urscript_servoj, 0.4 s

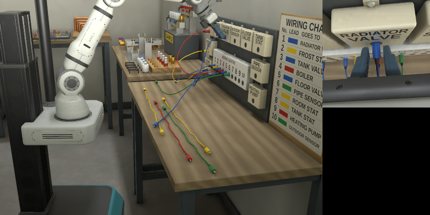R joints -19 25 73 -7 44 10, 740 210 296, 62 12 -78, 20 -98 0, 23. Torso joints 333. Base. Camera 417 -1463 526, 2 94 -33, 100 -2 0
servoj([-0.3240, 0.4289, 1.2732, -0.1140, 0.7658, 0.1767])
rq_move(202)
set_torso([0.333])
set_base([0.000, 0.000, 0.0000])

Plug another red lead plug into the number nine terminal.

servoj([-0.3190, 0.3651, 1.3056, -0.0828, 0.7954, 0.1284])
set_base([0.000, 0.000, -0.0004])
